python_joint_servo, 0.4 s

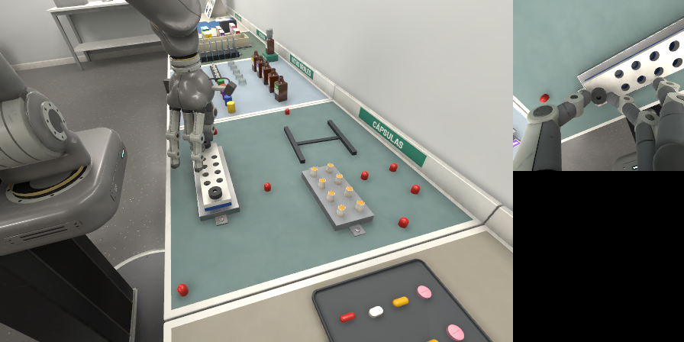R joints 87 11 107 140 -28 52 141, 364 88 62, 0 0 -100, -55 -84 0, 23, tips 0 -24 175, 30 95 176, 0 22 178, -30 95 176. Torso joints 666. Base. Camera 361 -472 407, 18 74 -65, 96 -28 -6
arm.servo_j([1.526, 0.187, 1.874, 2.444, -0.495, 0.900, 2.452])
arm.gripper.move(0.023)
arm.move_thumb(0.000, -0.024, 0.175)
arm.move_index(0.030, 0.095, 0.176)
arm.move_middle(0.000, 0.022, 0.178)
arm.move_ring(-0.030, 0.095, 0.176)
torso.move(0.666)
base.move(0.000, 0.000, 0.000)

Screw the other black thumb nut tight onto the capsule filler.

arm.servo_j([1.404, 0.336, 1.811, 2.441, -0.706, 0.975, 1.918])
arm.gripper.move(0.031)
arm.move_thumb(0.000, -0.028, 0.176)
arm.move_middle(0.000, 0.025, 0.178)
arm.move_ring(-0.030, 0.095, 0.177)
